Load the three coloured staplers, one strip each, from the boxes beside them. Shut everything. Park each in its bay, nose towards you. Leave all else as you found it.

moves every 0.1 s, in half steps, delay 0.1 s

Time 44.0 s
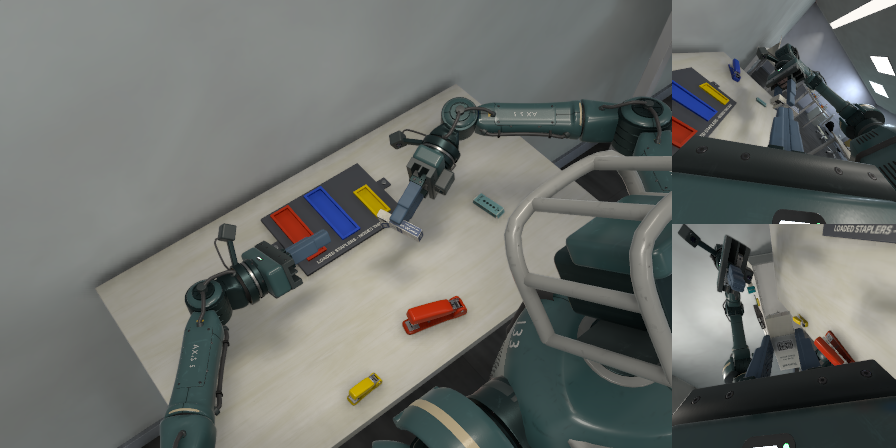C554 R521747423458545421519589541031e616714455 L487735411581500559545435438000e450720304

R526546499553446482500 L462504430440500456500
R526548502554446487500 L462504430440500456500
R525546503555448493500 L464504431441502459500
R525546503553448499500 L466504438446502463500
R526544502554446505500e476462492 L472502447455500467500
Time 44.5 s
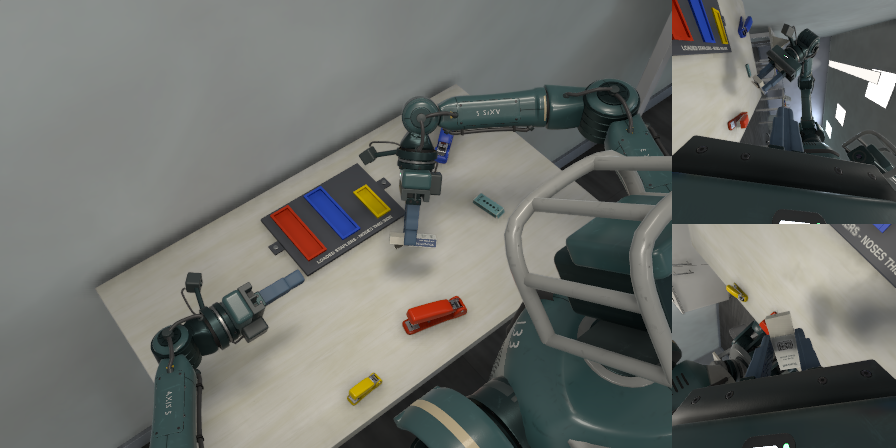C554 R527759424500582443498557582031e602704453 L477737393581500559512402483000e452716290

R525546503555446510500 L482502470473500480500
R524544505552448513500 L494500488
R524544505551448515500
R521540505549450511500
R512530501544464495500 L502500501500500500500
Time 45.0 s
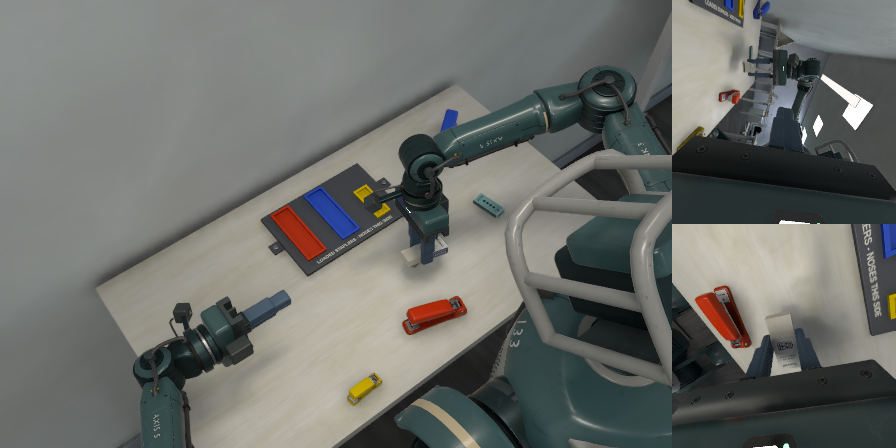C554 R534771425507599490452512587031e600697452 L474737387581500559500400500000e453714287

R503522500538482476500
R498512499532494466500
R498506499524498468500
R500504497515500479500
R500502497508500489500
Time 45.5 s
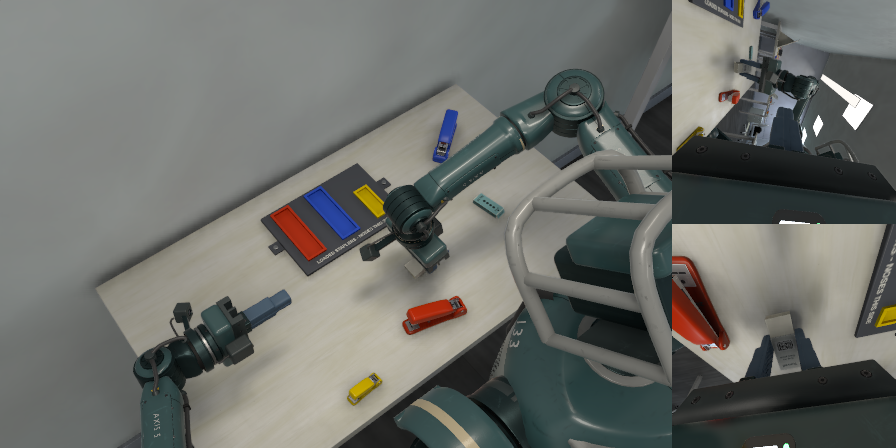C554 R535775425527594520441500581031e582695445 L474737388581500559500400500000e453714287

R500502500504500495500
hold
hold
hold
R500510500498500503500
R502518501495500506500
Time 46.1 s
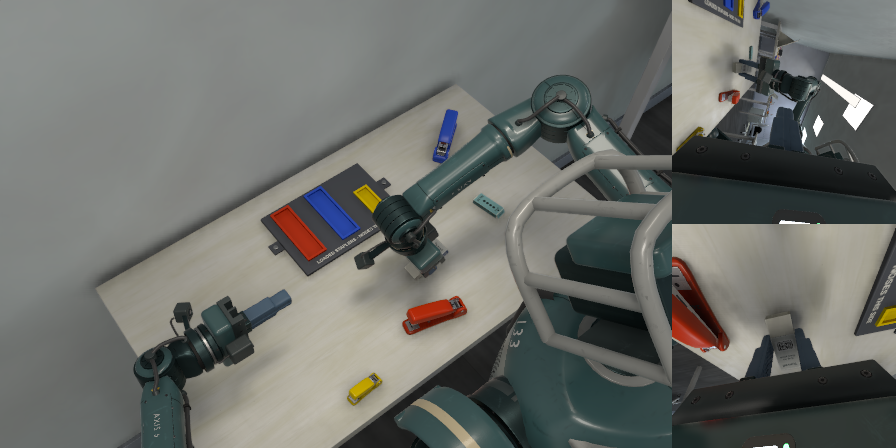C554 R535775425530593522441500581031e581695444 L474737388581500559500400500000e453714287

R506516505495500506500
R511508508496500505500
R513502509
R515500511
R515500511
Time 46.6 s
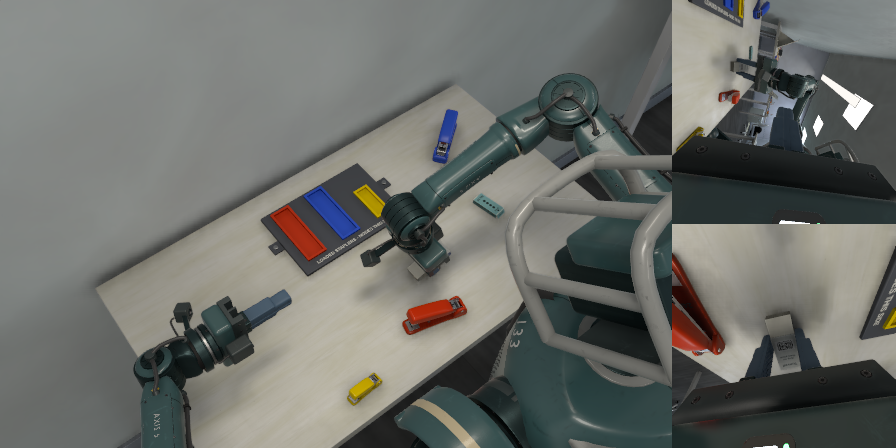C554 R537778426526595519441500581031e585696447 L474737388581500559500400500000e453714287

R515500511
R515500511
R515500511
R515500511
R513500509
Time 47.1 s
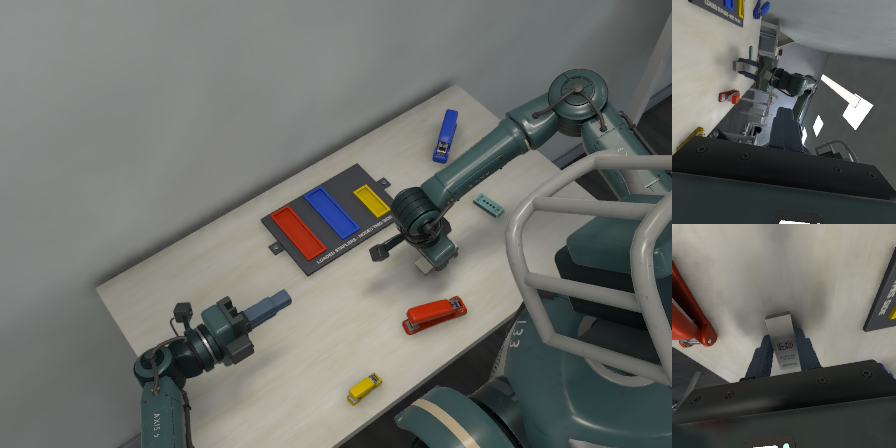C554 R541778429526595519441500581031e589696449 L474737388581500559500400500000e453714287

R508500506
R505500504
hold
hold
hold
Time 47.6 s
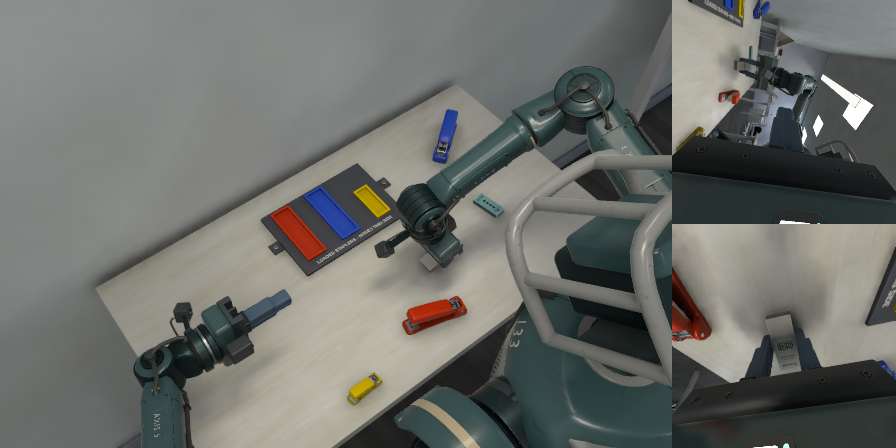C554 R542778430526595519441500581031e591696449 L474737388581500559500400500000e453714287

R490494493505500494500e473488486
R481488486511500485500e444490471
R471488479517500477500 L498500499
R466490475519502474500
R468494476519502474500
